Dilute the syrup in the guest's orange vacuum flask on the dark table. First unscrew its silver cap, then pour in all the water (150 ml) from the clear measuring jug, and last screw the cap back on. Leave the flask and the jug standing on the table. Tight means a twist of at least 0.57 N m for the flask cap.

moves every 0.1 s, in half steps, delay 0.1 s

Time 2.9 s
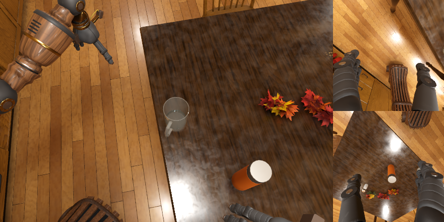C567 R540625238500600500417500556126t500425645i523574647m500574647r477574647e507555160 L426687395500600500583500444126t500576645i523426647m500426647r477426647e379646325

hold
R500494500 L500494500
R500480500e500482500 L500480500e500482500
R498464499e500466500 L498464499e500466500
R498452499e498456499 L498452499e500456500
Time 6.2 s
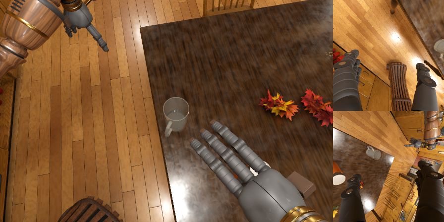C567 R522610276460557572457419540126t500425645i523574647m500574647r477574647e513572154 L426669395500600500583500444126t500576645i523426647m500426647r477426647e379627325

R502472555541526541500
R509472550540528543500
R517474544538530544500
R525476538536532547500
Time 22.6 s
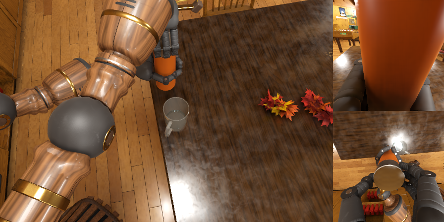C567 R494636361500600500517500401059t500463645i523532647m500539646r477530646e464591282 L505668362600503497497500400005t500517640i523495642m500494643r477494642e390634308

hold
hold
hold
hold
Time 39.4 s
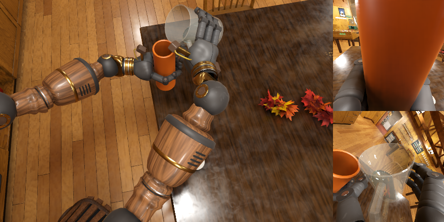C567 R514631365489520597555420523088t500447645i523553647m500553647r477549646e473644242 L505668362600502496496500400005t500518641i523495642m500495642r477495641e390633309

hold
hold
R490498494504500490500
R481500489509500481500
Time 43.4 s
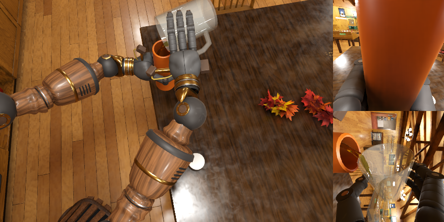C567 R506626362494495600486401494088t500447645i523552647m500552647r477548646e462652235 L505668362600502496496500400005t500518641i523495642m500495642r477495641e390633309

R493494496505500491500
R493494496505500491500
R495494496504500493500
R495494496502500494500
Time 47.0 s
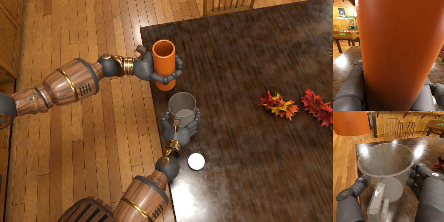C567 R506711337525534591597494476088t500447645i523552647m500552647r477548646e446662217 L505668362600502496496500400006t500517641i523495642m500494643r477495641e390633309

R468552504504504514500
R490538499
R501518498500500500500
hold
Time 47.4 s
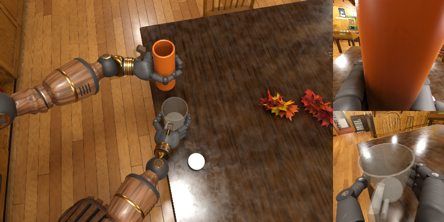C567 R502720338525534591596501474088t500447645i523552647m500552647r477548646e445661220 L505668362600502496496500400006t500517641i523495642m500494643r477495641e390633309

hold
hold
Li500506498m500508497r500507498
hold
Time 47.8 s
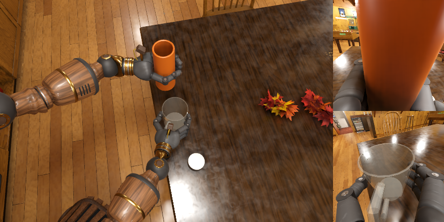C567 R502720338525534591596500474088t500447645i523552647m500552647r477548646e446661220 L505668362600502496496500400005t500517641i523495642m500494643r477495641e390633309

hold
hold
hold
hold
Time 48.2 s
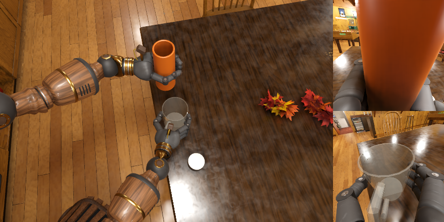C567 R502720338525534591596500474088t500447645i523552647m500552647r477548646e446661220 L505668362600502496496500400005t500517641i523495642m500495642r477495641e390633309

hold
hold
hold
hold
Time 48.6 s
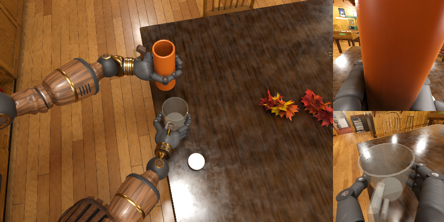C567 R502720338525534591596500474088t500447645i523552647m500552647r477548646e446661220 L505668362600502496496500400005t500517641i523495642m500495642r477495641e390633309

hold
hold
R498500499t500524499i500488500m500488500r500486500
R497500497t500504500i500498500m500498500r500498500
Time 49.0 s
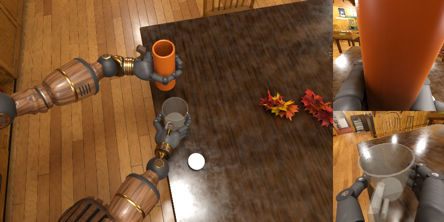C567 R502720338525534591596500474088t500447645i523552647m500552647r477548646e446661221 L505668362600502496496500400005t500517641i523495642m500495642r477495641e390633309

R498500496t500499500i500501500m500501500r500501500
Rt500498500i500502500m500502500r500502500
Rt500497500i500503500m500503500r500503500
R497498492t500494500i500506500m500506500r500508500
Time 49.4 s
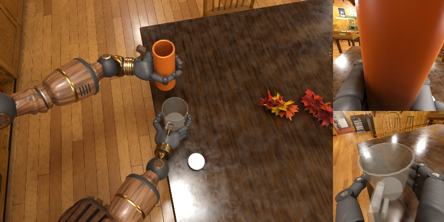C567 R501720338524534591597500474093t500444645i523555647m500555647r477550646e446662220 L505668362600502496496500400005t500517641i523495642m500495642r477495641e390633309

R491486468t500489500i500511500m500511500r500513500 Lt500486496r500508497
R485476441500498497500t500492500i500507500m500507500
R484472425493482486500t500496500r500506500
R491472423486464474500
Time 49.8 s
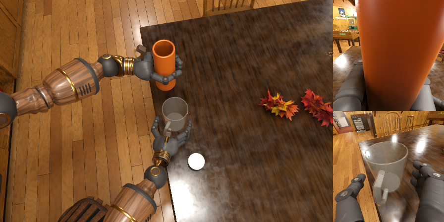C567 R499716327521536591598495479111t500435645i523563647m500563647r477563647e442664208 L505668362600502496496500400005t500518641i523495642m500495642r477495641e390633309

R502480438479452466500
R507490456475444462500
R512496465473440461500
R515496468473440458500
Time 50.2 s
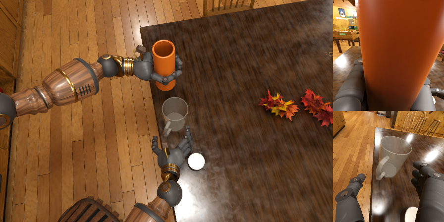C567 R500714315497550587592468522111t500435645i523563647m500563647r477563647e452663198 L505668362600502496496500400005t500518641i523495642m500495642r477495641e390633309

R518496468473442458500
R521496467475442459500
R526496470473440461500
R531498474472440459500
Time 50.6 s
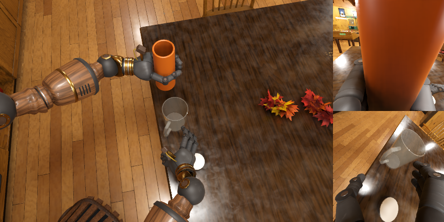C567 R504714308480569570559452565111t500435645i523563647m500563647r477563647e463660201 L505668361600502496496500400005t500518641i523495642m500495642r477495641e390634309

R537500476472442459500
R537498479472442462500
R537496485471442464500
R536498486469442462500
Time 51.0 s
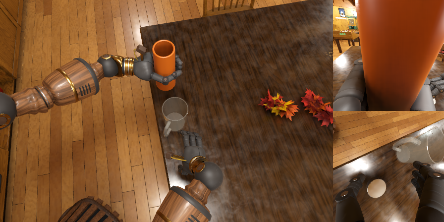C567 R513715303479588543509458590111t500435645i523563647m500563647r477563647e471656212 L505668362600502496496500400005t500518641i523495642m500495642r477495641e390633309

R533502489469440462500
R530504489469442465500
R525504490468444470500
R521506489470450474500
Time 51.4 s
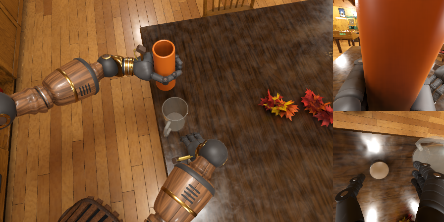C567 R520716300490598514459483590111t500435645i523563647m500563647r477563647e472653225 L505668362600502496496500400005t500518641i523495642m500495642r477495641e390633309

R514506491477460480500
R508504494483472486500
R504500495491486492500
hold
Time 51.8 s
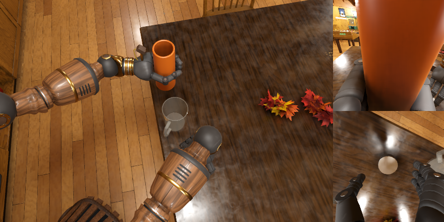C567 R523717298500600500439500579111t500435645i523563647m500563647r477563647e470651231 L505668362600502496496500400005t500518641i523495642m500495642r477495641e390633309

hold
hold
hold
R498522499t500506500i500495500m500496500r500495500
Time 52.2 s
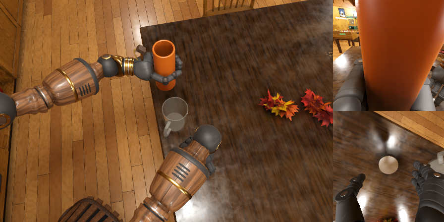C567 R523717298500600500439500579111t500435645i523563647m500563647r477563647e470651231 L505668362600502496496500400005t500518641i523495642m500495642r477495641e390633309

R497546500
R497562500i500495500m500496500r500495500
R500566500i500495500m500496500r500495500
R500554497t500502500i500495500m500496500r500495500
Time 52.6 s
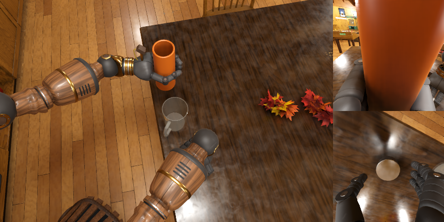C567 R523730298499600500439500579101t500440645i523557647m500559647r477557646e471649234 L505668362600502496496500400005t500518641i523495642m500495642r477495641e390634309

R498536499t500502500i500495500m500496500r500495500
R498518499t500503500i500495500m500495500r500495500
R498504499t500503500i500495500m500495500r500495500
Rt500504500i500495500m500495500r500494500
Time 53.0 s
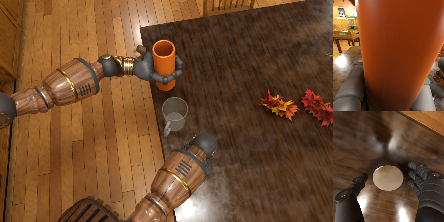C567 R523736298500600500439500579093t500443645i523551647m500553647r477551646e472648235 L505668362600502496496500400005t500518641i523495642m500495642r477495641e390633309

Rt500504500i500495500m500495500r500494500
Rt500504500i500495500m500495500r500495500
Rt500504500i500495500m500495500r500495500
Rt500505500i500495500m500495500r500495500
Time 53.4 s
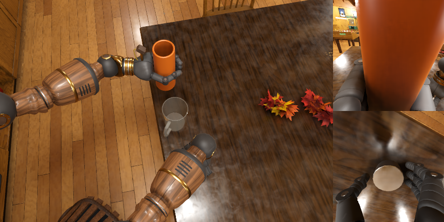C567 R523736298500600500439500579083t500447645i523545647m500547647r477545646e472648235 L505668362600502496496500400005t500518641i523495642m500495642r477495641e390633309

Rt500505500i500495500m500495500r500495500
Rt500505500i500495500m500495500r500495500
Rt500505500i500495500m500495500r500495500
Rt500505500i500495500m500495500r500495500
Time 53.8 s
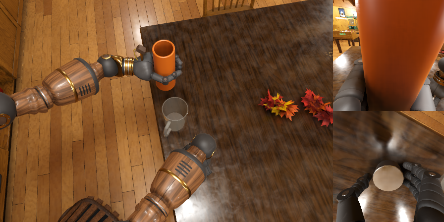C567 R523736298500600500439500579072t500452645i523540647m500542647r477539646e472648235 L505668362600502496496500400005t500518641i523495642m500495642r477495641e390633309

Rt500505500i500495500m500495500r500495500
Rt500505500i500495500m500495500r500495500
Rt500505500i500495500m500495500r500495500
Rt500505500i500495500m500499500r500495500
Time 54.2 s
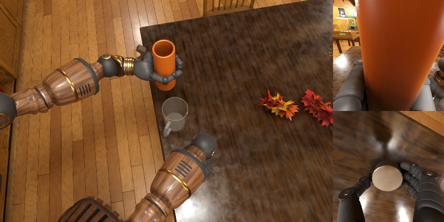C567 R523736298500600500439500579063t500457645i523534647m500537647r477533646e472648235 L505668362600502496496500400005t500518641i523495642m500495642r477495641e390633309

Rt500499500i500495500r500495500
Rt500499500i500495500r500495500
Ri500495500r500500501
Ri500495500r500501500
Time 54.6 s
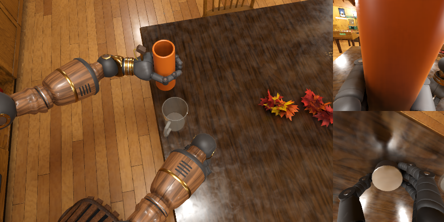C567 R523736298500600500439500579064t500456645i523529647m500537647r477530647e472648235 L505668362600502496496500400005t500518641i523495642m500495642r477495641e390633309

Rt500507499i500498499m500497499r500497499
Rt500521497i500492498m500490499r500490498
Rt500532493i500486496m500484497r500484496
Rt500533492i500483496m500483497r500483496
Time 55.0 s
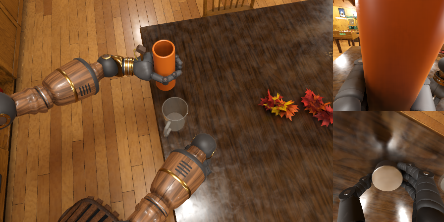C567 R523736298500600500439500579060t500459645i523528647m500536646r477529646e472648235 L505668362600502496496500400005t500518641i523495642m500495642r477495641e390633309

Rt500534491i500481495m500481496r500481495
Rm500480496
hold
R500492500
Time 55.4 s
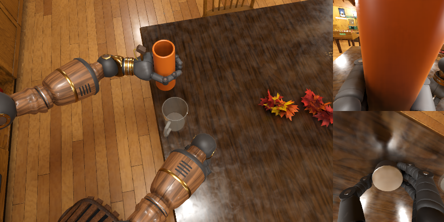C567 R523736298500600500439500579059t500459645i523528646m500536646r477528646e472648235 L505668362600502496496500400005t500518641i523495642m500495642r477495641e390633309

R502464501500498500500
R503432505500494500500
R510404519500484500500
R516388533500476500500
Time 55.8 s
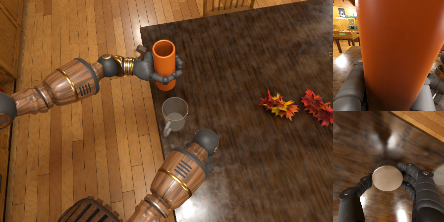C567 R524722300500600500434500575059t500459645i523528646m500536646r477528646e471649234 L505668362600502496496500400005t500518641i523495642m500495642r477495641e390633309

R520382547498470499500
R518384556498468499500
R512384559499468502500
R507384562499468502500
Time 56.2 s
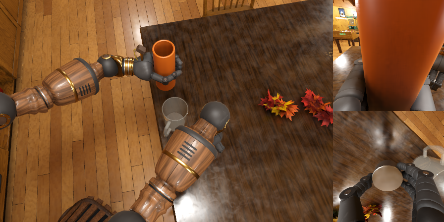C567 R528697312500600500419500558059t500459645i523528646m500536646r477528646e476641244 L505668362600502496496500400005t500518641i523495642m500495642r477495641e390633309

R501384562500468500500
R497386561500468500500
R491386562500468500500
R486388562500468500500
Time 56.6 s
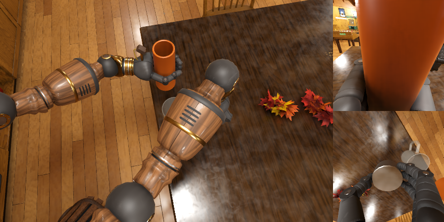C567 R527672326500600500407500536059t500459645i523528646m500536646r477528646e478627257 L505668362600502496496500400005t500518641i523495642m500495642r477495641e390633309

R477388562500466500500
R473388561500466500500
R466390560500464500500
R457392558500462500500
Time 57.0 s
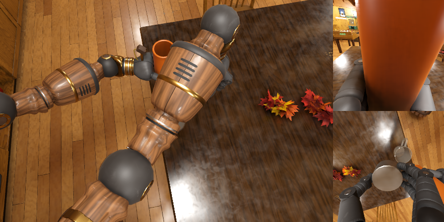C567 R521648340500600500400500510059t500459645i523528646m500536646r477528646e477609269 L505668362600502496496500400005t500518641i523495642m500495642r477495641e390633309

R449396559501460498500
R440402559501456498500
R426414557500450500500
R416432557502444501500
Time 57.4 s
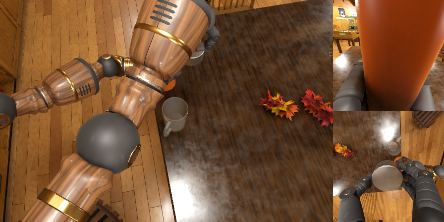C567 R508627353500600500403500476059t500459645i523528646m500536646r477528646e472590279 L505668362600502496496500400005t500518641i523495642m500495642r477495641e390633309

R419474546502442501500
R431512533500444500500
R457532516500462500500 Lt500485495i500505499
R482536505503482500500
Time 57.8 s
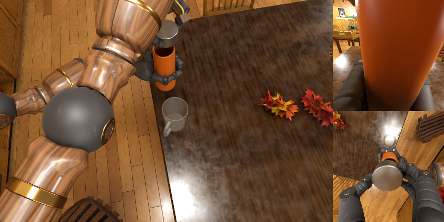C567 R494627361500600499419500441059t500459645i523528646m500536646r477528646e464585282 L505668361600502496496500400005t500518641i523495642m500495642r477495641e390634309

R494524500503492500500
R498506499500498500500
hold
R497496497
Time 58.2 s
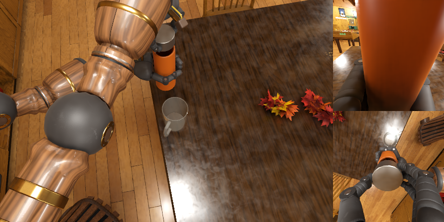C567 R493630361500600500422500438059t500459645i523528646m500536646r477528646e464588282 L505668362600502496496500400005t500517641i523495643m500495642r477495641e389634309

hold
R500498497
hold
hold
